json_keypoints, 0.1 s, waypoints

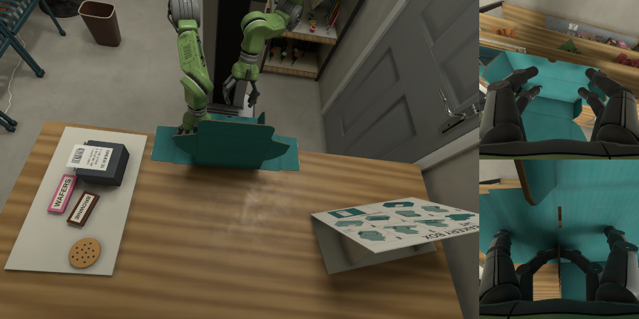R 575 -82 837, 22 1 -98, -2 100 1, 126, tips 18 -85 143, 18 77 145, -18 6 139, -18 -7 139. L 408 53 898, 41 -7 -91, -13 98 -14, 73, tips 18 48 147, 18 -41 147, -18 -41 147, -18 42 147. Base. Camera 1019 -14 1637, -44 10 -89, -5 99 13
{"right": {"points": [549.1, -83.7, 953.7, 577.0, -155.0, 835.9, 573.6, -9.0, 837.3], "thumb": [18.0, -84.7, 142.5], "index": [18.4, 77.2, 144.8], "middle": [-18.4, 6.3, 138.8], "ring": [-18.4, -7.3, 138.9]}, "left": {"points": [357.7, 61.0, 1006.9, 401.3, 98.5, 891.7, 413.7, 7.0, 904.4], "thumb": [18.2, 48.4, 146.6], "index": [18.4, -40.7, 146.7], "middle": [-18.4, -41.4, 146.8], "ring": [-18.4, 41.7, 146.5]}, "base": [0.0, 0.0, 0.000]}

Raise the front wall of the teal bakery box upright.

{"right": {"points": [548.4, -82.9, 948.2, 575.3, -155.1, 830.7, 571.8, -9.0, 831.0], "thumb": [18.5, -78.8, 145.3], "index": [18.4, 72.6, 147.1], "middle": [-18.4, -5.2, 133.2], "ring": [-18.4, 4.6, 133.1]}, "left": {"points": [311.2, 31.0, 932.9, 377.2, 51.2, 827.0, 387.1, -24.2, 848.3], "thumb": [18.2, 39.4, 146.6], "index": [18.4, -32.7, 146.2], "middle": [-18.4, -32.5, 146.3], "ring": [-18.4, 32.9, 146.0]}, "base": [-0.2, 0.0, 0.000]}
